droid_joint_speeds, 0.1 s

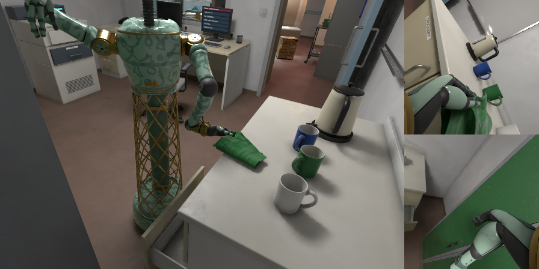R joints 161 60 73 96 108 101 -145, 339 -262 1300, 0 0 -100, 100 0 0, 81, tips 13 -10 103, 18 89 104, 3 90 105. L joints 68 12 17 92 46 114 123, 344 326 923, 88 41 23, 32 -88 35, 0, tips 16 -37 105, 18 -44 106, 4 -34 103. Torso joints 772. Camera 1094 84 1440, -82 13 -56, 12 99 6

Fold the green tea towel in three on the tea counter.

[0.00, -0.03, 0.01, -0.05, 0.01, 0.01, -0.02, 0.00, 0.000, 0.000, 0.000, 0.000, 0.000, 0.000, 0.000, 0.000, 0.000, 0.08, -0.11, -0.18, 0.09, 0.18, -0.10, 0.16, 1.00, -0.010, 0.130, 0.020, 0.008, -0.110, 0.021, -0.012, -0.073, 0.011, -0.009]
